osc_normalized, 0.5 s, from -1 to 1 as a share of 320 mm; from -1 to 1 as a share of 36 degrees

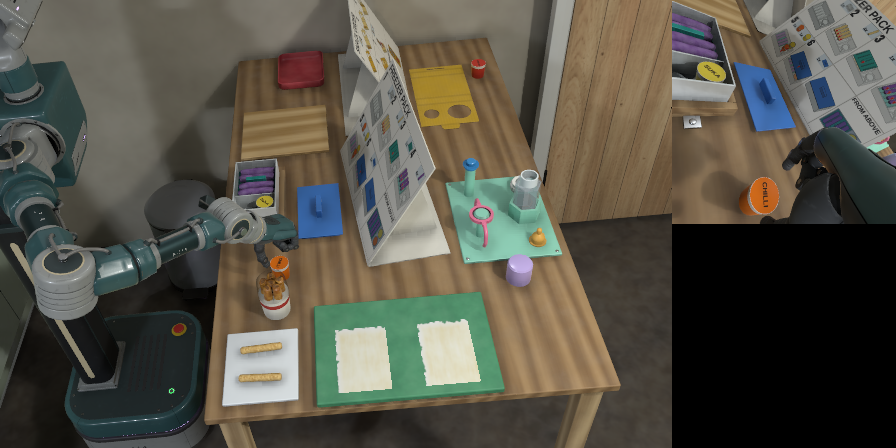R 529 -198 879, 1 1 -100, 73 69 1, 35, tips 15 12 124, 15 82 125, 6 43 74, -10 40 66, -21 39 60. Base. Camera 685 -1245 1995, -2 71 -71, 99 -6 -8

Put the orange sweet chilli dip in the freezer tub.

[-0.003, 0.006, -0.084, 0.000, 0.000, 0.000, 0.47, 0.000, 0.017, 0.000, 0.000, -0.017, -0.001, 0.000, 0.000, 0.000, 0.000, 0.000, 0.000, 0.000, 0.000, 0.000, 0.000, 0.000, 0.000]
